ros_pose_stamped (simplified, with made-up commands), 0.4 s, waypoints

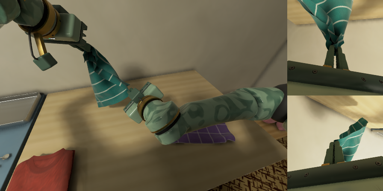R 526 42 996, 84 44 -32, -54 66 -52, 2. L 564 179 1142, 73 -13 -67, 18 98 0, 7. Base. Head 0 42. Camera 192 0 1281, 74 0 -67, 0 -100 0
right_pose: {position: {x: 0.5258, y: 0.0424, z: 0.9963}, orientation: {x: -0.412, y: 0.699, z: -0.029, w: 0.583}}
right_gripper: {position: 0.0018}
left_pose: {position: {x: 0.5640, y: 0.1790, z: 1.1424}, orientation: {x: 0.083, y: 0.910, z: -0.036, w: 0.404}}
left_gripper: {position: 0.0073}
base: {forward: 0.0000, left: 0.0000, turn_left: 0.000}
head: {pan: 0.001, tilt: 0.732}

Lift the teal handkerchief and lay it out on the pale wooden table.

right_pose: {position: {x: 0.5310, y: 0.0071, z: 1.0455}, orientation: {x: -0.509, y: 0.683, z: -0.104, w: 0.513}}
right_gripper: {position: 0.0030}
left_pose: {position: {x: 0.5673, y: 0.1810, z: 1.1405}, orientation: {x: 0.083, y: 0.910, z: -0.036, w: 0.404}}
left_gripper: {position: 0.0045}
base: {forward: 0.0003, left: -0.0002, turn_left: 0.000}
